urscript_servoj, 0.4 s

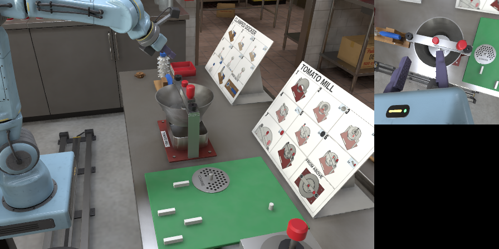R joints -19 -1 -22 101 15 49 126, 540 28 328, 65 28 -71, 39 -92 0, 50. Torso joints 444. Base. Camera 381 -883 660, 19 83 -53, 98 -22 0
servoj([-0.3287, -0.0232, -0.3913, 1.7662, 0.2636, 0.8513, 2.1995])
rq_move(79)
set_torso([0.444])
set_base([0.000, 0.000, 0.0000])

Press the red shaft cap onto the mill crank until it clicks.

halt
